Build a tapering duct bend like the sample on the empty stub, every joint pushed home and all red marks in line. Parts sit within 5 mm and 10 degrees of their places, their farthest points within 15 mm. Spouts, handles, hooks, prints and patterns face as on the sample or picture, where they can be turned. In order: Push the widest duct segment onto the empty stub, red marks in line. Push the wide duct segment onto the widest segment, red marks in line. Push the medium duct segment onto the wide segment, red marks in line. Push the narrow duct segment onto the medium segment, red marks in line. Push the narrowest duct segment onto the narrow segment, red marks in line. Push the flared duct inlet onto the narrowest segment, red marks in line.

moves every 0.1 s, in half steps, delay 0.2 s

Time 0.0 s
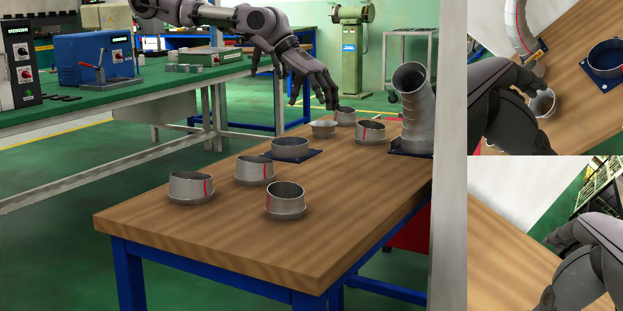C516 R544570592500600500580500440096t515488623i526605624m505606625r484606622l460602603e446502624 L524570724500600500420500560096t515512623i526395624m505394625r484394622l460398603e447491787

hold
Lt500502500i500498499m500499500
Lt500508497i501490495m500494497r500497499l500499500
Lt500516492i502480488m500487492r499489494l499494496
Lt500520488i503475482m500480486r498481487l498489492
Lt500517487i502481483m500481485r498480485l496482485
Li501491489m500489490r499488490l496483484
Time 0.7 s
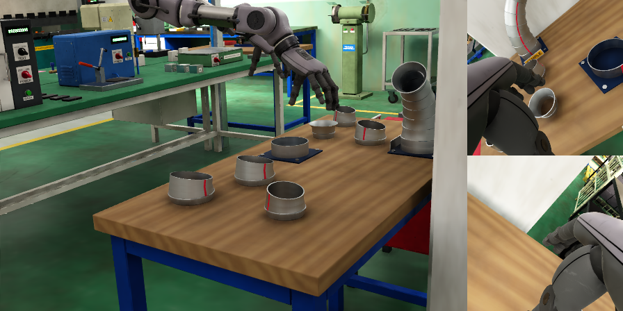C516 R544570592500600500580500440096t515488623i526605624m505606625r484606622l460602603e446502624 L524570724500600500420500560096t515524618i527382619m505384620r483386618l460396602e447491787

Lm500493494r499494494
Lr500496495
Lm500498498l499497496
Lr500498498 B501498496
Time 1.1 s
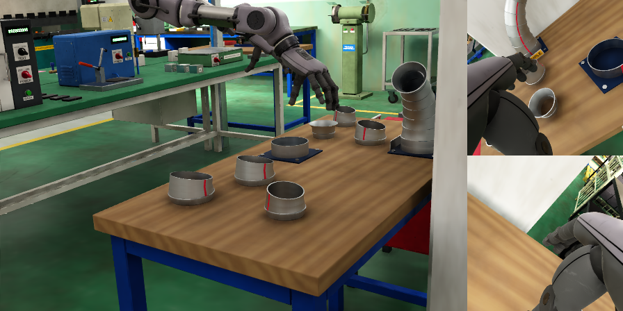C516 R544570592500600500580500440096t515488623i526605624m505606625r484606622l460602603e446502624 L524570724500600500420500560096t515537607i529368605m505368606r481370605l456377585e447491787

B503493485
B505485470
B507477455
B509471442
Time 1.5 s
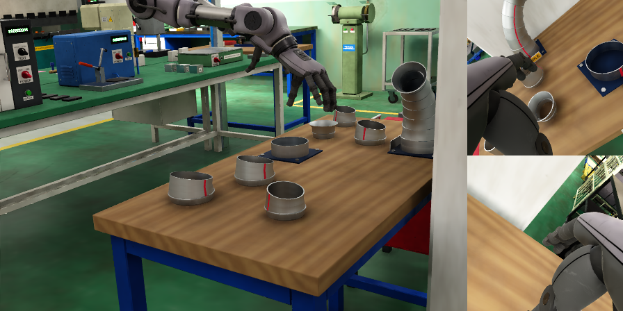C516 R540570585500600500578500437096t515488623i526605624m505606625r484606622l460602603e442502620 L525570718500600500422500563096t515537607i529368605m505367605r481367602l455375582e450491783

B510466432
B511462426
B511461424
B511461423
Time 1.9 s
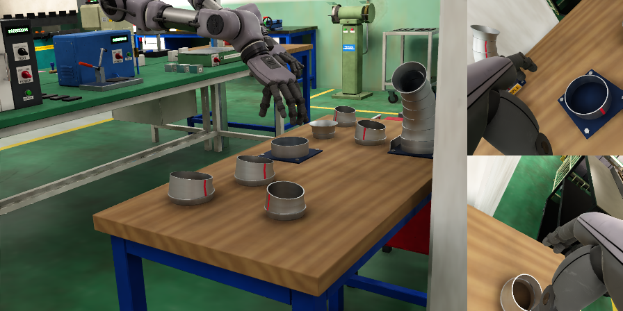C516 R514570551500600500565500424096t515488623i526605624m505606625r484606622l460602603e425502604 L524570685500600500435500576096t515537607i529368605m505367605r481367602l455375582e462491763

B510465429
B509468436
B507474448
B506481461
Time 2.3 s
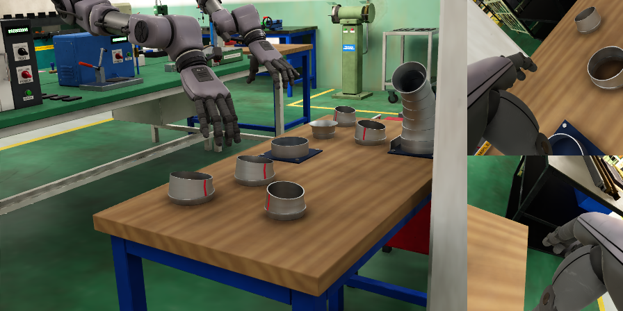C516 R478570520500600500548500412096t515488623i526605624m505606625r484606622l460602603e402502590 L515570648500600500452500588096t515537607i529368605m505367605r481367602l455375582e471491738

B504489476
hold
hold
hold
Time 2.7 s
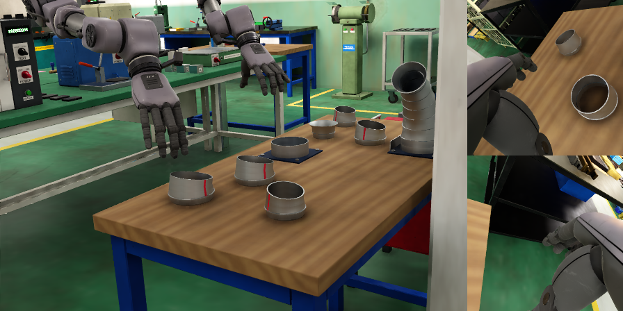C516 R463570510500600500541500409096t515488623i526605624m505606625r484606622l460602603e393502586 L510570635500600500459500591096t515537607i529368605m505367605r481367602l455375582e473491728

hold
hold
L491502489499508501500t500497502i500503503m500502503r500502502l501502503
L481506477499518501500t500493505i499506506m500506506r501506506l501505507
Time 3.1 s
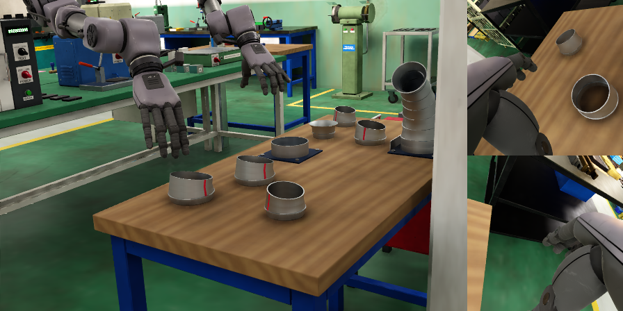C516 R464570511500600500541500409096t515488623i526605624m505606625r484606622l460602603e393502586 L511570636500600500459500591096t515537607i529368605m505367605r481367602l455375582e473491728

L466514457496532504500t500492508i499509508m500509508r501509508l502508509
L453520442496540507500t500496505i499506505m500510508r501510509l501504505
L443524427496548507500t500496504i499506505m500505504r501505504l501504504
L432526414493552507500t500497502i500501501m500500499r500504503l501504504
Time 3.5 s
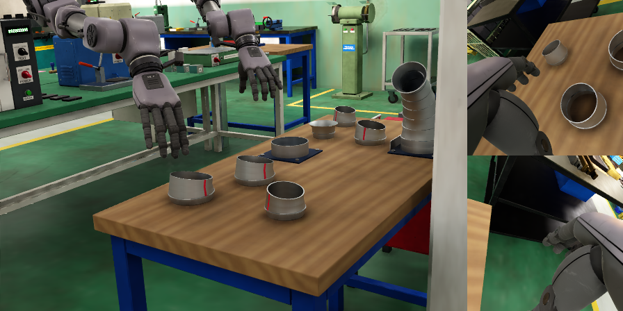C516 R464570511500600500541500409096t515488623i526605624m505606625r484606622l460602603e393502586 L504573629497600499477501597096t515529614i528376612m505376614r482376610l457382590e470497723

L426530409490556507500t500493504i500504502m500501500
L426532409490554507500t500501499m500502501r500501501l500500501
L428536410489556506500t500499500i500501501m500499500r500501501l500500501
L429540412490556505500t500494503i500504502m500501500
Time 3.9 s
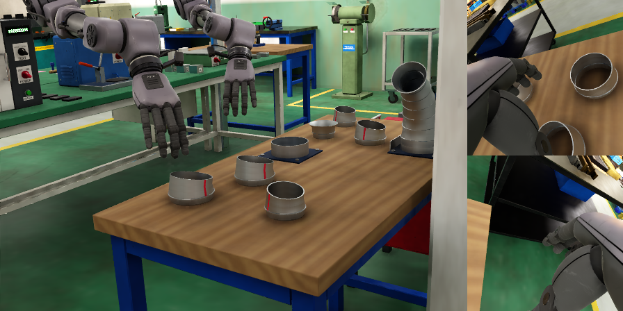C516 R464570511500600500541500409096t515488623i526605624m505606625r484606622l460602603e393502586 L490579611492600495514506599096t515525617i528381615m505378615r482380613l457385594e463511705

L431546413490558502500t500483508i500509504m500504501
L431550413489558500500t500481508i500511505m500506502
L438554423486558500500t500486505i500507503
L448556435487554499500t500513494i501495499m500501503r500502502l500502502
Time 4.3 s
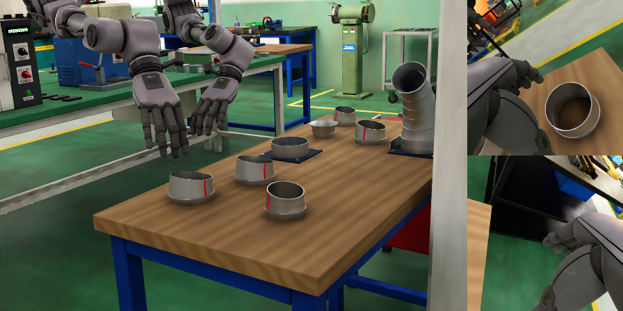C516 R464570511500600500541500409096t515488623i526605624m505606625r484606622l460602603e393502586 L476588593488599492552513584096t515512623i527389619m505382616r483381614l458386594e457519681

L465548456490542499500t500519492i501490496m500497501r500499500l500499500
L477538472493528499500r500499499
L491522492496514499500
hold
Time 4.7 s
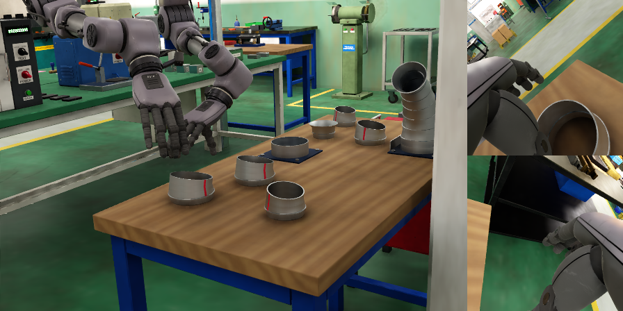C516 R464570511500600500541500409096t515488623i526605624m505606625r484606622l460602603e393502586 L467598583485598488575519563096t515524618i527382617m505381618r483380614l458387595e457520663

hold
hold
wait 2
L501502501
hold
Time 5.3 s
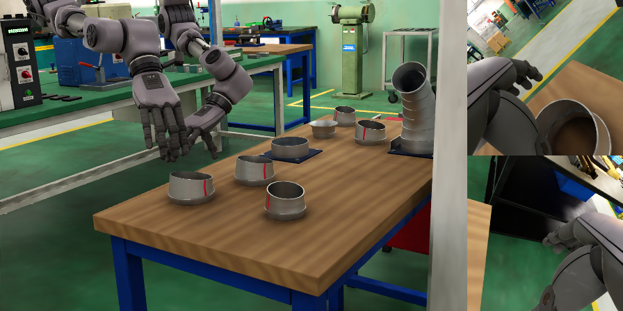C516 R464570511500600500541500409096t515488623i526605624m505606625r484606622l460602603e393502586 L467599582485598488576519562096t515526617i527381616m505380617r482380613l458387595e458520662

hold
hold
L497524497501494501500t500497501i500504503m500504503r500503502l501503503
L494546495501490501500t500493503i499507505m500508505r501507505l501505504
L490556493t500490505i499506504m500506504r501510506
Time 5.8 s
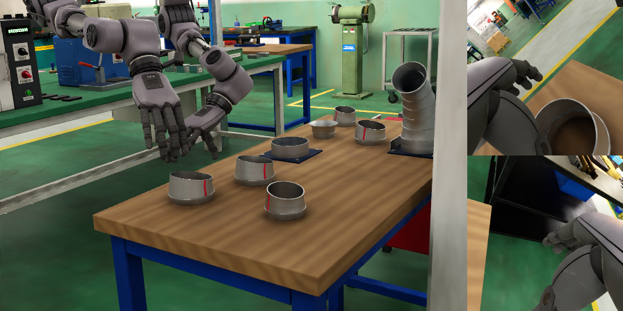C516 R464570511500600500541500409096t515488623i526605624m505606625r484606622l460602603e393502586 L467599582486598488576519562096t515526617i527381616m505380617r482380613l458387595e458520661

L493546493t500492504i499507504m500506503r501505503l501505503
L496528496t500502499i500503501m500501500r500505503l501505503
L499512499t500488502i499511504m500508502
Lt500498501i500502501m500503502
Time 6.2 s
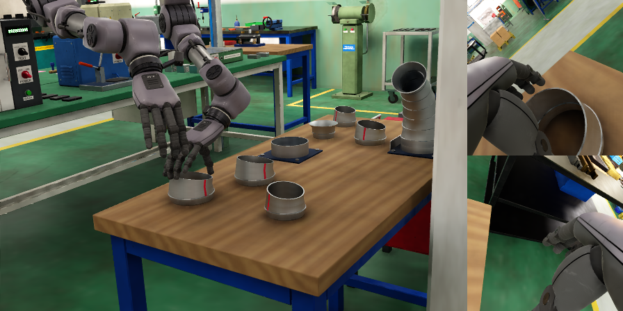C516 R464570511500600500541500409096t515488623i526605624m505606625r484606622l460602603e393502586 L466610581485598488573519565096t515516621i526389622m505389623r483389619l459394600e460519655

hold
Lt500505498i500497499r500502501l500501501
Lt500503498i500498499m500503501r500505501l501503502
Lm500505501r500505501
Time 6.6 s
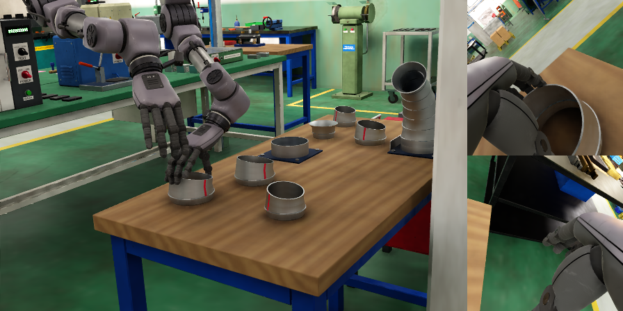C516 R464570511500600500541500409096t515488623i526605624m505606625r484606622l460602603e393502586 L466610581485598488573519565096t515515622i526392623m505392624r484392621l460396601e460519655

Lm500505501r500504500l501503502
Lt500491503i500505502m500502500r500501500
Lt500478505i499512504m500505501
Lt501466504i499517504m500509501
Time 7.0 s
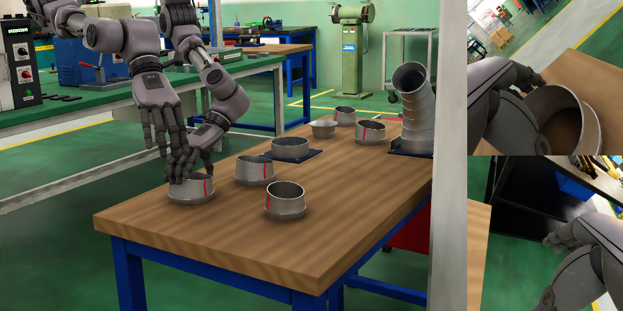C516 R464570511500600500541500409096t515488623i526605624m505606625r484606622l460602603e393502586 L466610581485598488573519565096t515517620i526391622m505394625r484397622l461399604e459519655

Lt501469502i499516503m500510501
Lt501470502i499517504m500513502r500501500l500501501
Lt501471502i499517504
Li499517504r500502500
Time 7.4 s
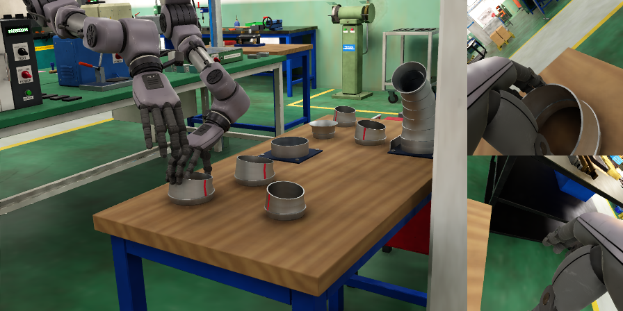C516 R464570511500600500541500409096t515488623i526605624m505606625r484606622l460602603e393502586 L466610581486598488573519565096t515508623i526395624m505393625r484397622l461401605e459519656

Li499518504r500501500
L499496499500498500500i499517504m500513501r500505501
L500476500
L506452505501492501500
L518424519504470501500
L529406536510444501500
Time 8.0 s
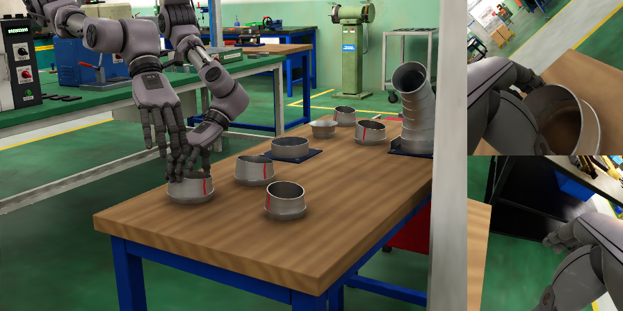C516 R464570511500600500541500409096t515488623i526605624m505606625r484606622l460602603e393502586 L466606582486598488572518567096t515508623i526394624m505393625r484398622l461401605e458520659

L538408553514428502500
L547420558514426502500
L554436562514426500500
L556448566513424498500
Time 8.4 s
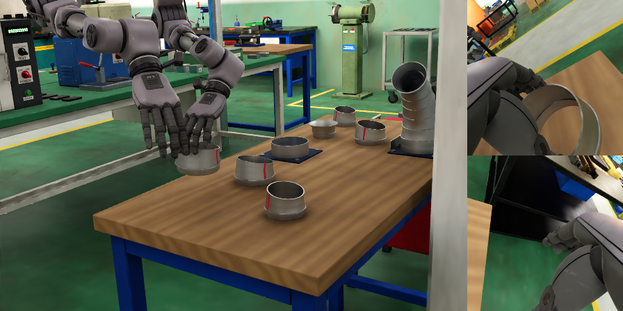C516 R464570511500600500541500409096t515488623i526605624m505606625r484606622l460602603e393502586 L473589591489599492536511593096t515508623i526394624m505393625r484398622l461401605e449519681

L557462568511424497500
L560470570511424494500
L564478572511422494500
L563484573510424493500
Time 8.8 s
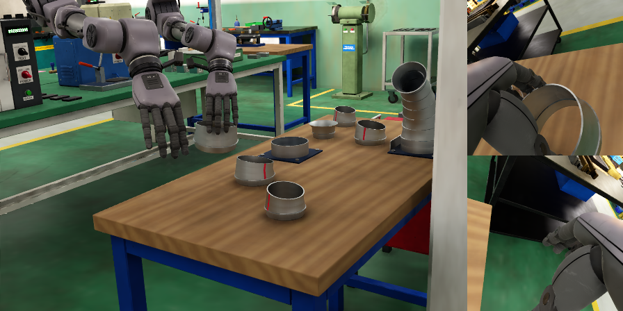C516 R464570511500600500541500409096t515488623i526605624m505606625r484606622l460602603e393502586 L485581606493600497483502599096t515508623i526394624m505393625r484398622l461401605e443514697

L564490572510426493500
L566496573510424490500
L566502570508424488500
L566508573508422488500
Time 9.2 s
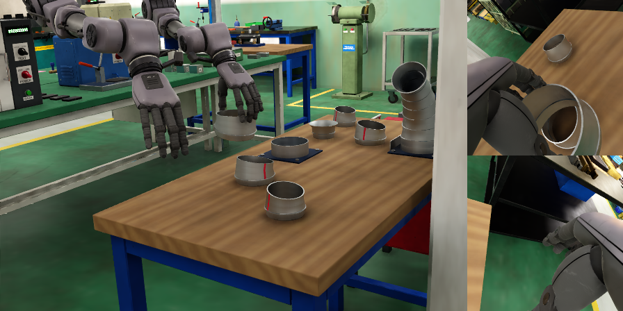C516 R464570511500600500541500409096t515488623i526605624m505606625r484606622l460602603e393502586 L498580621498600501435498576096t515508623i526394624m505393625r484398622l461401605e441510705

L566510573507424490500
L567514571505424489500
L566518570504424487500
L564522569504424487500
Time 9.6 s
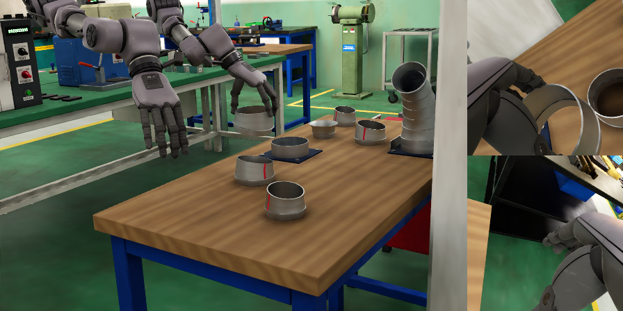C516 R464570511500600500541500409096t515488623i526605624m505606625r484606622l460602603e393502586 L510582636502600505405500531096t515508623i526394624m505393625r484398622l461401605e445509708

L566524567504424487500
L564526563504424487500
L561528560502424486500
L558528560502424486500
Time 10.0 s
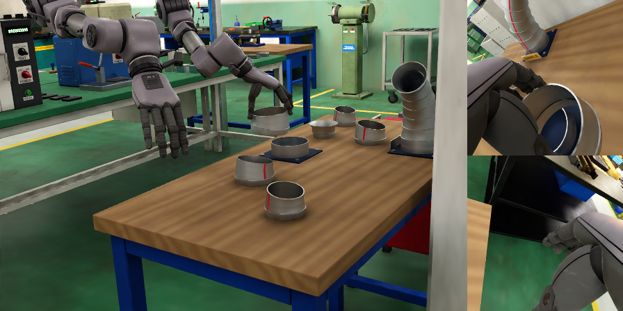C516 R464570511500600500541500409096t515488623i526605624m505606625r484606622l460602603e393502586 L523588650506599508403508478096t515508624i526394624m505393625r484398622l461401605e454512704

L553526552501426484500
L547524544501430484500
L532518530502446489500
L522512521501462493500
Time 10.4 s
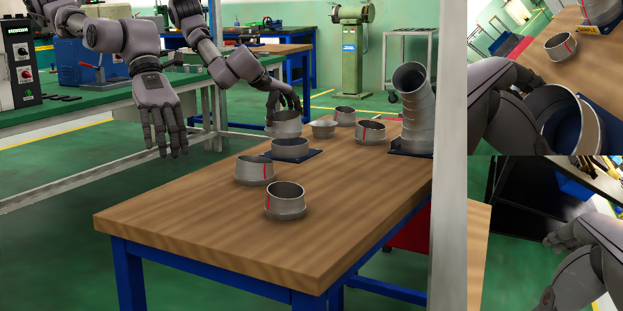C516 R464570511500600500541500409096t515488623i526605624m505606625r484606622l460602603e393502586 L533594660511599511427516433096t515508624i526394624m505393625r484398622l461401605e464515695

L512504511501480496500
hold
L501496501503500500500
hold
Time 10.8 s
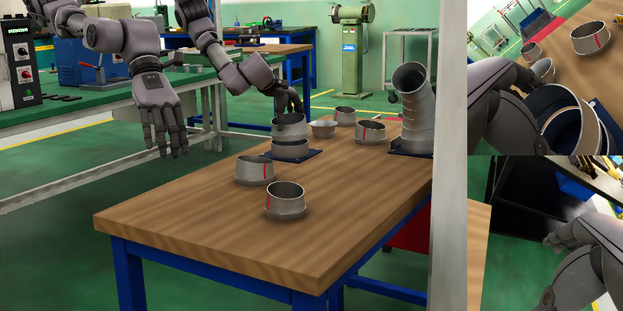C516 R464570511500600500541500409096t515488623i526605624m505606625r484606622l460602603e393502586 L536596663512598513441518421096t515508623i526394624m505393625r484398622l461401605e467516691

L501496499
L501498496504502504500t501472502i499518504m500514501r500505501
L503502491506504505500
L503508494504504504500
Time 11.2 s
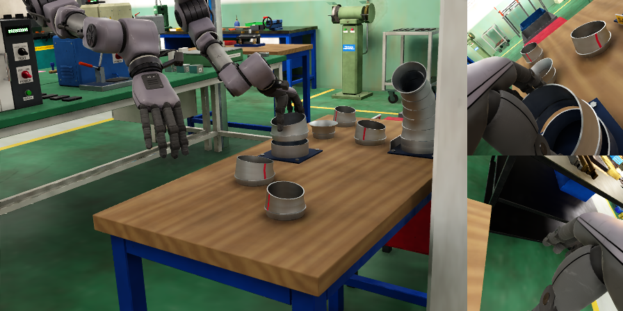C516 R464570511500600500541500409096t515488623i526605624m505606625r484606622l460602603e393502586 L536597663511598515440519422096t515508623i526394624m505393625r484398622l461401605e467516690

L501512499
L499516501501500501500
L501520499
L500524500
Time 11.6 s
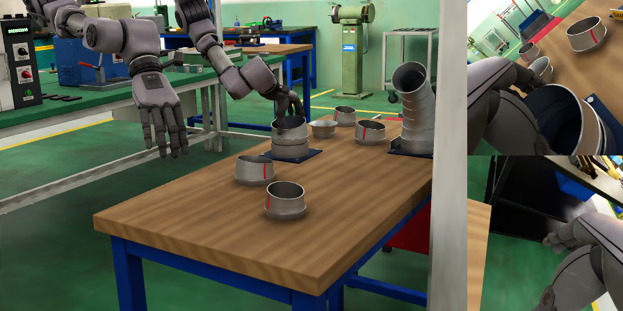C516 R464570511500600500541500409096t515488623i526605624m505606625r484606622l460602603e393502586 L536600663509598517439519423096t516508623i526394624m505393625r484398622l461401605e468517687

L496530502
L493534502
L492532503
L492526503t502469502i499517504m500512501
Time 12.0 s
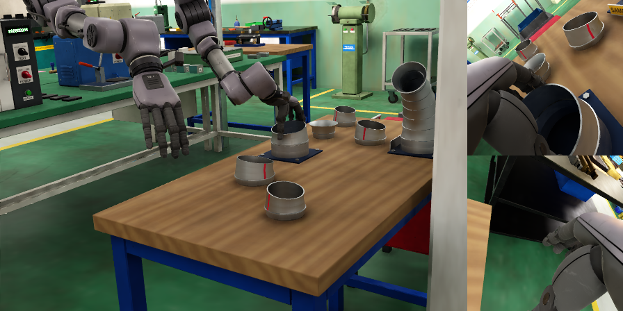C516 R464570511500600500541500409096t515488623i526605624m505606625r484606622l460602603e393502586 L536604662510598517439519423096t514508623i526394624m505393625r484398622l461401605e468517684

hold
hold
hold
L493520504t501485502i499509502m500507501r500503501
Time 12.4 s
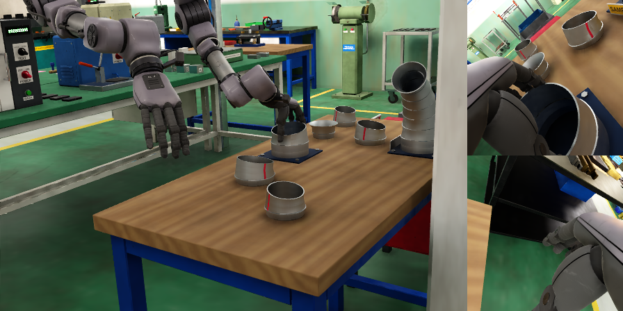C516 R464570511500600500541500409096t515488623i526605624m505606625r484606622l460602603e393502586 L536604662511598517439520423096t514507624i526393624m505392625r484397621l461401605e468518683

L494516503t500501500i500501500m500501500r500501500
L497510503i500500499m500500499r500499500l500499500
L499502501501500501500t500501500m500500499l500499499
L500498500i500500501l499498498
L499492499t500500501i500499500m500499500r500499500
